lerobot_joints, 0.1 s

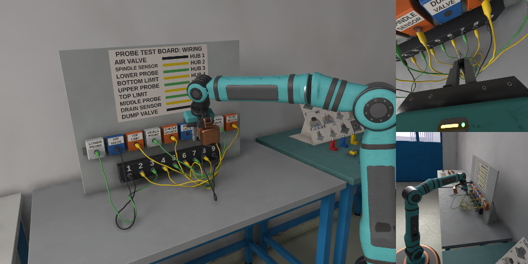R joints -11 2 89 -16 73 -133, 736 74 204, 31 -20 -93, -55 -84 0, 13. Base. Camera 12 948 582, 61 -74 -30, -78 -62 -5
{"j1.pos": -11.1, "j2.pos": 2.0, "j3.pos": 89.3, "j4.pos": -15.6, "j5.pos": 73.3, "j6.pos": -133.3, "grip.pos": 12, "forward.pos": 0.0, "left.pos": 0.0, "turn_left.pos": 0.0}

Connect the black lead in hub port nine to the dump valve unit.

{"j1.pos": -7.4, "j2.pos": 4.4, "j3.pos": 87.3, "j4.pos": -12.6, "j5.pos": 70.0, "j6.pos": -144.9, "grip.pos": 0, "forward.pos": 0.0, "left.pos": 0.0, "turn_left.pos": 0.0}
